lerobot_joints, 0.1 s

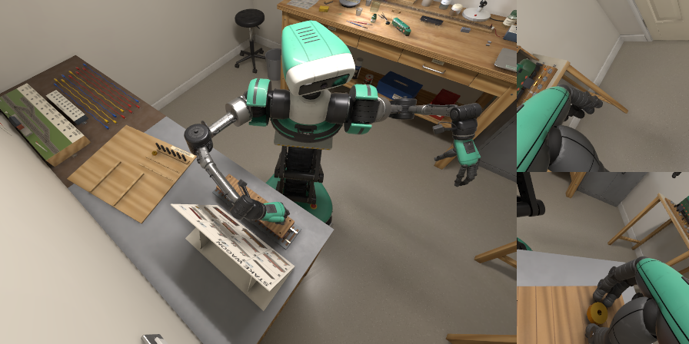R joints 101 43 -93 89 129 -75 -74, 478 -83 937, -1 5 -100, -41 91 5, 28, tips 15 25 125, 24 68 125, 6 69 126, -10 40 66, -21 39 60. L joints 136 138 -85 131 78 -95 12, 240 539 1029, 0 0 -100, -90 -43 0, 96, tips 15 12 123, 21 -106 124, 4 -106 125, -13 -107 122, -28 -104 102. Torso joints 214. Base. Camera 844 -39 1826, -53 -13 -84, -16 99 -5
{"right_j1.pos": 101.0, "right_j2.pos": 42.8, "right_j3.pos": -92.7, "right_j4.pos": 89.3, "right_j5.pos": 129.1, "right_j6.pos": -74.6, "right_j7.pos": -73.8, "right_grip.pos": 29, "right_thumb_x.pos": 15.1, "right_thumb_y.pos": 25.3, "right_thumb_z.pos": 124.7, "right_index_x.pos": 24.2, "right_index_y.pos": 68.2, "right_index_z.pos": 124.8, "right_middle_x.pos": 6.0, "right_middle_y.pos": 68.7, "right_middle_z.pos": 125.7, "right_ring_x.pos": -9.5, "right_ring_y.pos": 40.4, "right_ring_z.pos": 65.6, "right_little_x.pos": -21.4, "right_little_y.pos": 39.1, "right_little_z.pos": 59.5, "left_j1.pos": 136.1, "left_j2.pos": 137.9, "left_j3.pos": -85.0, "left_j4.pos": 130.8, "left_j5.pos": 78.1, "left_j6.pos": -94.6, "left_j7.pos": 12.4, "left_grip.pos": 100, "left_thumb_x.pos": 15.1, "left_thumb_y.pos": 12.0, "left_thumb_z.pos": 123.1, "left_index_x.pos": 21.1, "left_index_y.pos": -105.7, "left_index_z.pos": 124.2, "left_middle_x.pos": 4.0, "left_middle_y.pos": -106.2, "left_middle_z.pos": 125.3, "left_ring_x.pos": -12.5, "left_ring_y.pos": -106.9, "left_ring_z.pos": 121.5, "left_little_x.pos": -28.1, "left_little_y.pos": -104.4, "left_little_z.pos": 102.2, "t1.pos": 214.0, "forward.pos": 0.0, "left.pos": 0.0, "turn_left.pos": 0.0}

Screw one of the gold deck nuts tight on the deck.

{"right_j1.pos": 101.0, "right_j2.pos": 30.5, "right_j3.pos": -92.7, "right_j4.pos": 74.6, "right_j5.pos": 131.2, "right_j6.pos": -94.8, "right_j7.pos": -97.9, "right_grip.pos": 29, "right_thumb_x.pos": 15.3, "right_thumb_y.pos": 25.4, "right_thumb_z.pos": 124.7, "right_index_x.pos": 24.2, "right_index_y.pos": 68.3, "right_index_z.pos": 124.8, "right_middle_x.pos": 6.0, "right_middle_y.pos": 68.1, "right_middle_z.pos": 125.2, "right_ring_x.pos": -9.5, "right_ring_y.pos": 40.4, "right_ring_z.pos": 65.4, "right_little_x.pos": -21.2, "right_little_y.pos": 39.1, "right_little_z.pos": 59.7, "left_j1.pos": 136.2, "left_j2.pos": 137.8, "left_j3.pos": -84.6, "left_j4.pos": 130.6, "left_j5.pos": 78.4, "left_j6.pos": -94.9, "left_j7.pos": 12.4, "left_grip.pos": 100, "left_thumb_x.pos": 15.1, "left_thumb_y.pos": 12.0, "left_thumb_z.pos": 123.1, "left_index_x.pos": 21.1, "left_index_y.pos": -105.7, "left_index_z.pos": 124.2, "left_middle_x.pos": 4.0, "left_middle_y.pos": -106.2, "left_middle_z.pos": 125.3, "left_ring_x.pos": -12.5, "left_ring_y.pos": -106.9, "left_ring_z.pos": 121.5, "left_little_x.pos": -28.1, "left_little_y.pos": -104.4, "left_little_z.pos": 102.2, "t1.pos": 212.2, "forward.pos": 0.0, "left.pos": 0.0, "turn_left.pos": 0.0}
